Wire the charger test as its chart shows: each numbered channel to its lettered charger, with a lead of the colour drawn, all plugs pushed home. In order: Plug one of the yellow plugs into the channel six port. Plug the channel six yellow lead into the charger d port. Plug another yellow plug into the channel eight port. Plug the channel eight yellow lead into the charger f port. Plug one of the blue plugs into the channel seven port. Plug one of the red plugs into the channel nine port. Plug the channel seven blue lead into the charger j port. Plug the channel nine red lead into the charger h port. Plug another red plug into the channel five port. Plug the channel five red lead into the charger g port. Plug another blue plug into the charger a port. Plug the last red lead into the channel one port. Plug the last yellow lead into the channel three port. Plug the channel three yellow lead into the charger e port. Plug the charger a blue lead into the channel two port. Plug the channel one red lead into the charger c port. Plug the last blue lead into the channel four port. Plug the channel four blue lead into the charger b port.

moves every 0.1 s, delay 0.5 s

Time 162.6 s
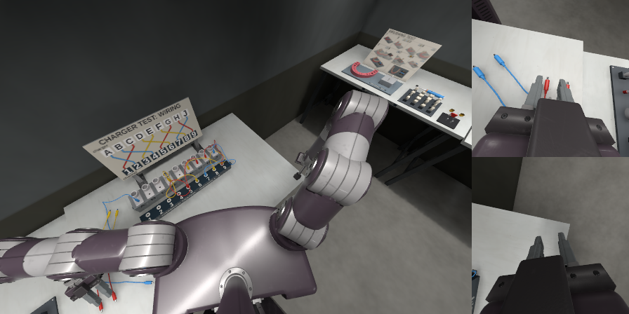C558 R589682356523588541588500452032e570564320 L368714215546569444422501437032e369611250

L503512500501500501500
L503516501502500501500
L502516500
L501513500
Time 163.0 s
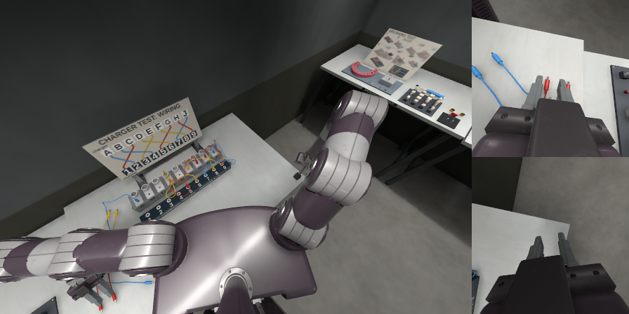C558 R589682356523588541588500452032e569564320 L367714215545569443422500438032e369611250

L501507500500500501500
L501503500
hold
hold
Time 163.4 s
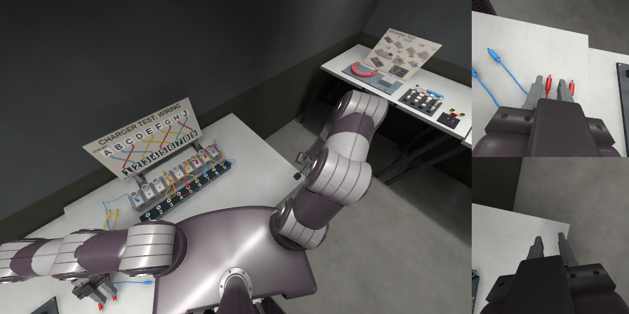C558 R589682356523588541588500452032e569564320 L368721215545570444422500437032e369617250

L500499500500500500468
hold
hold
hold
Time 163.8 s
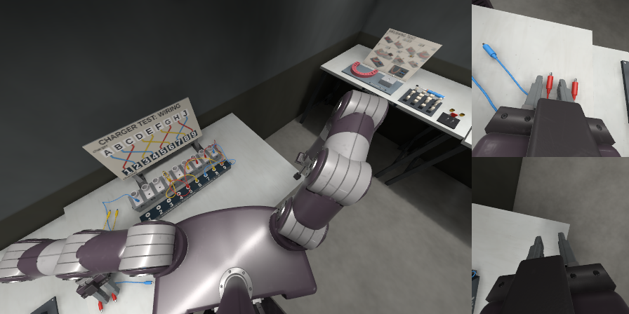C558 R589682356523588541588500452032e569564320 L368723215544570444422500437032e369619250

hold
hold
L501480501502502502500
L502463505504504504500
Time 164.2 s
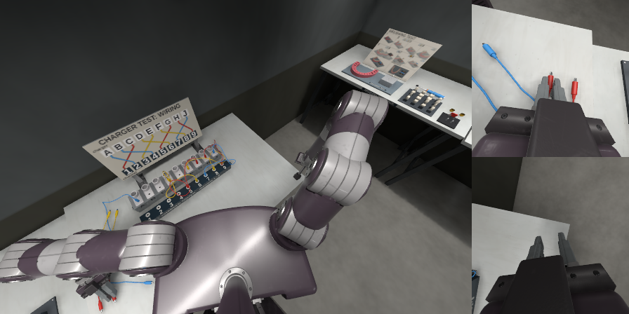C558 R589682356523588541588500452032e569564320 L368723215545570444422500437011e369619250

L505464518509510508500
L509473531514517512500
L511482538518518513500
L511488540521515512500
L511492537521512511500
L511494533521509509500
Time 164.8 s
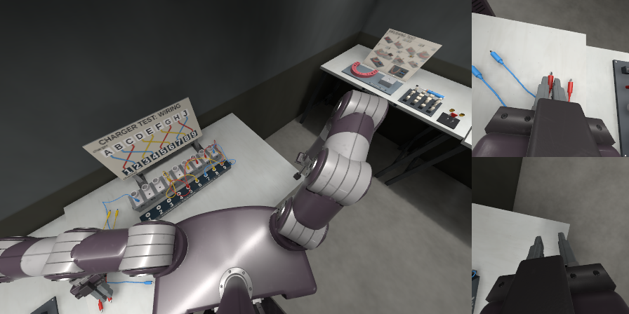C558 R589682356523588541588500452032e569564321 L369712219534577446417498445011e369601252

L510495527519506506500
L508496518513503503500
L505498512509502502500
L503498510507501502500
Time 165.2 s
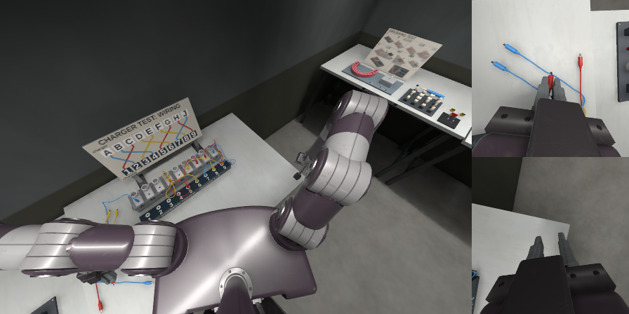C558 R589682356523588541588500452032e569564320 L372706235505594465407492465011e373583256

L503497509507501502500
L503497509507501502500e514497496
L503497509507501502500
L502497509507501502500
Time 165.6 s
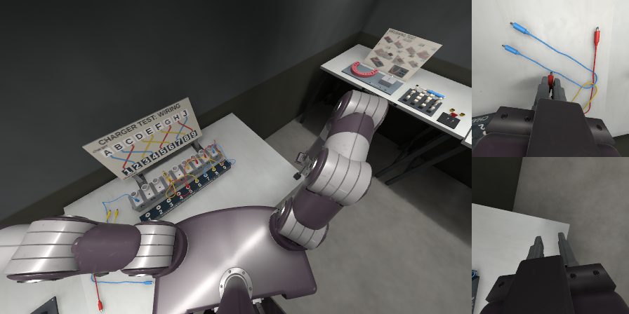C558 R589682356523588541588500452032e569564320 L375705244497599485405493470011e379579253

L503497509506501502500
L507497512508501502500
L510496519513501503500e548508498
L510494525517502504500e522501494
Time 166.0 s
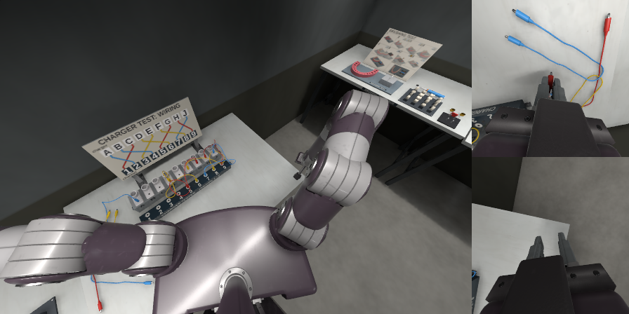C558 R589681356523588541588500452032e569563320 L376703248494600495405493471011e386577252

L508493528520502505500e510499492
L509492533525501505500e505501490
L511490539528501506500e501505489
L515488544529502505500e495510490
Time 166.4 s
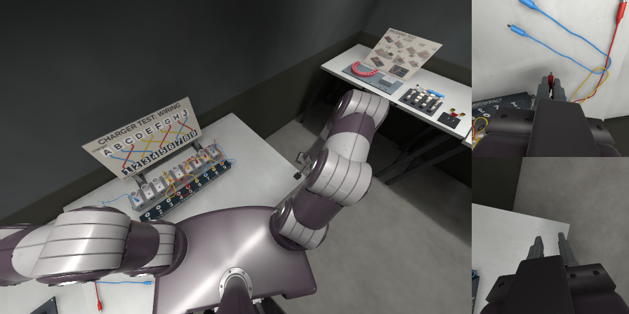C558 R589681356523588541588500452032e568563320 L378702254490599508405493471011e407580252

L515490543526503504500e488515492
L512499535520504503500e482519496
L508505524513504501500e483519499
L504504512506502500500
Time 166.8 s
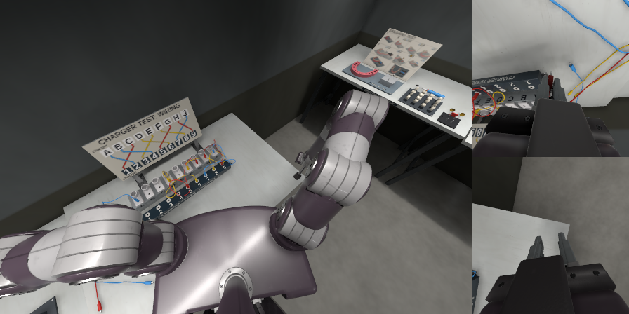C558 R589682356523588541588500452032e569563320 L383699269483589542404496471011e411581249

R500499500
hold
hold
hold
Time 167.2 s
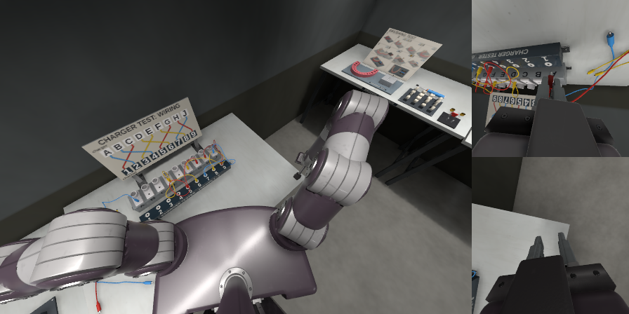C558 R589681356523588541588500452032e569563320 L387697285483572567403500476011e405587247

hold
hold
L500500500
hold
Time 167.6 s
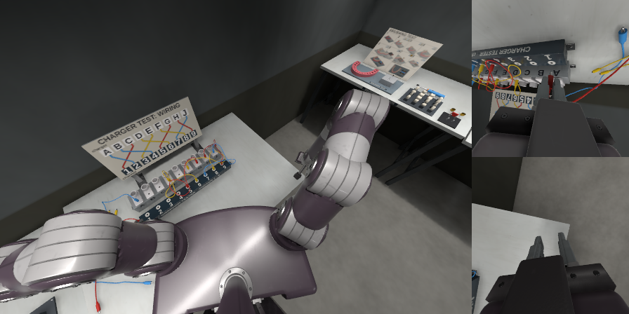C558 R589681356523588541588500452032e568563320 L388697286483571568403500476011e404587247

hold
L498501509
L495503518e490503515
L493507523e482507519
L493511524e482511521
Re500500500 L496516515e487516514
Re500500501 L499518505e492519505
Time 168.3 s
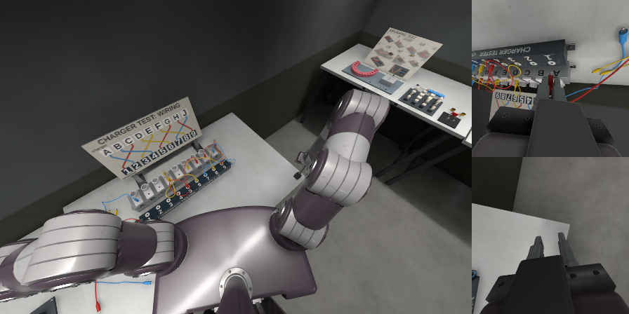C558 R589681356523588541588500452032e569563320 L387697286483571568403500476011e404588249

L500514500
L501508499
L501506499
L501505500
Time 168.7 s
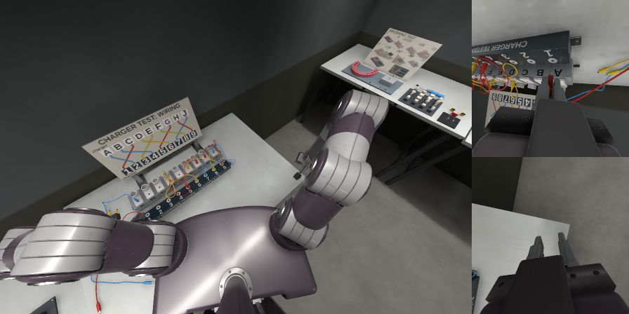C558 R589682356523588541588500452032e569563320 L385702296484571568403500476011e397593256

L500505500
L500507499
L500508499
L500508500
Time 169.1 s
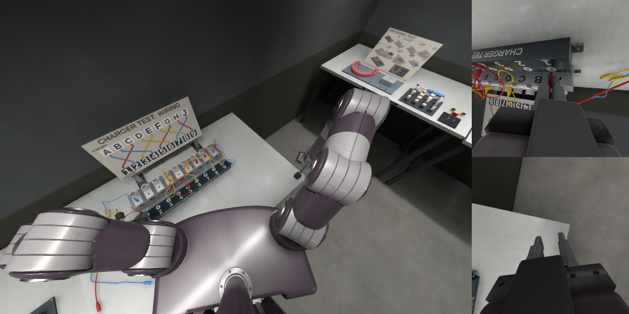C558 R589681356523588541588500452032e569562320 L385707297483571568403500476011e395598257

L501509500
L501508500
hold
hold
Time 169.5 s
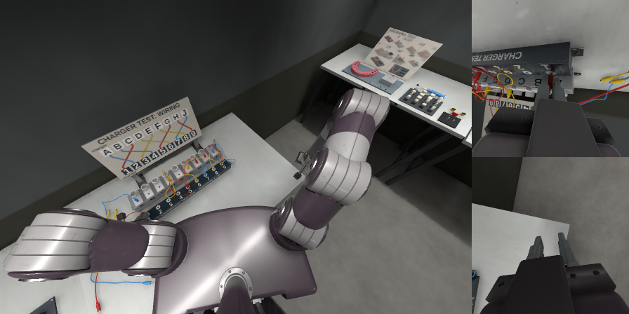C558 R588681356523588541588500452032e568563320 L384709297483570569403500476011e394600256

hold
L500503499
L501500499
hold
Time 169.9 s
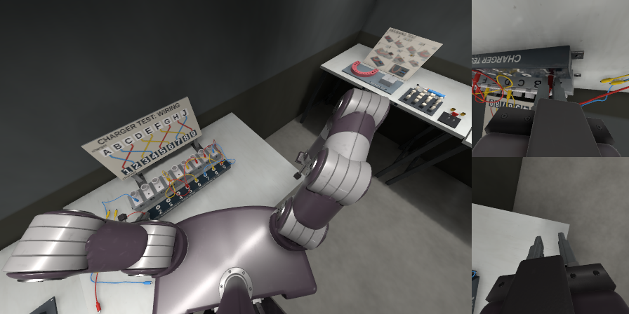C558 R588681356523588541588500452032e568563320 L384711297483569570403500476011e394602256

L501500499499500500517
hold
hold
hold
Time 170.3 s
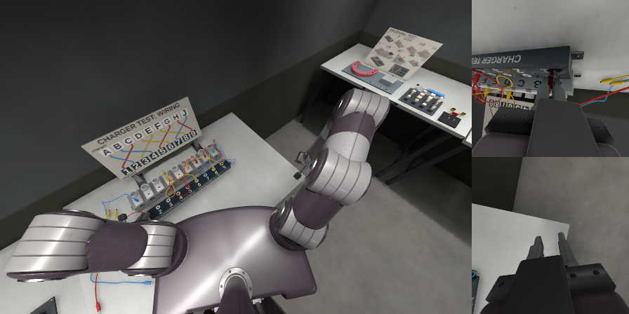C558 R589681356523588541588500452032e569562320 L385711296483570569403500476011e395601256

L500497499
L501483495500502502500
L502468490499505506500
L501463488496512515500
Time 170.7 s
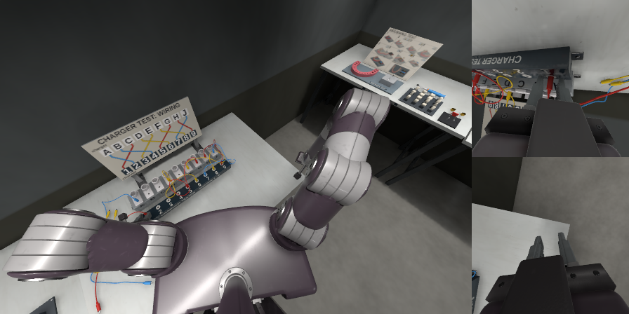C558 R589681356523588541588500452032e569562320 L385711297483571568403500476028e395601257

Re499500500 L499464490494519523504e512465493
L492471493493524525500e509473495
L484479496492526525500e508482498
L479489499493526525500e503492501
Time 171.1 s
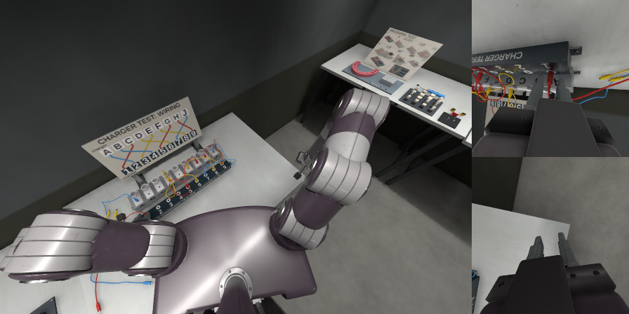C558 R589681356523588541588500452032e569562320 L385704294482571568402495479028e398594254

L477496502493527524500
L477501504493527524500
L478504504494526524500
L480506504494526524500e489511502
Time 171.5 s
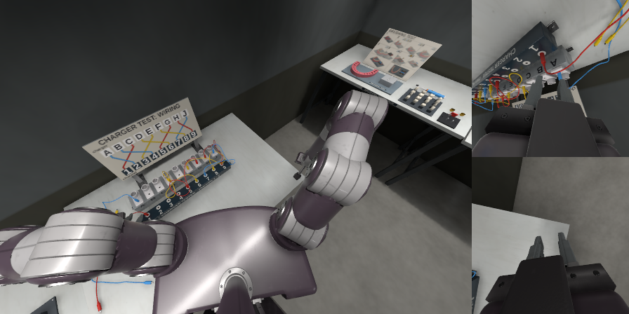C558 R589683356523588541588500452032e569564320 L381692291479571567410459514032e402583252

L480506504494526524500
L479506504494526524500
L480506505494526524500
L481506505494526524500
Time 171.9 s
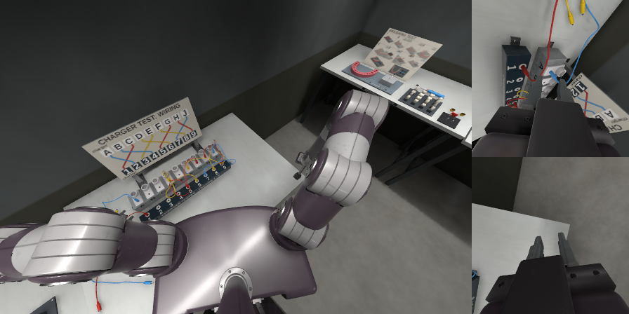C558 R589682356523588541588500452032e569563320 L372692292480570568445434551032e401585254

L480506504494526525500
L479506504495526525500
L479506505495526525500
L479506505495525525500
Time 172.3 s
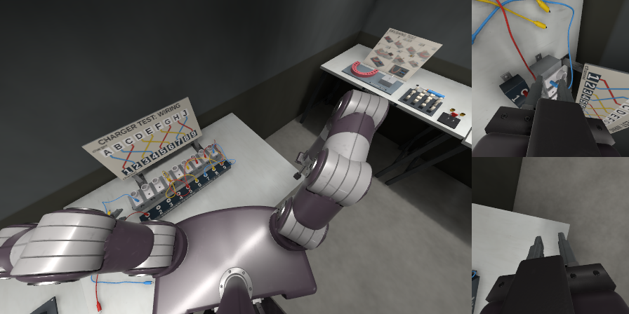C558 R589682356523588541588500452032e569563320 L363695295483570570497429570032e397590255

L479507505495525525500
L477509505495526525500
L476511505496526524500
L476515505496526524500
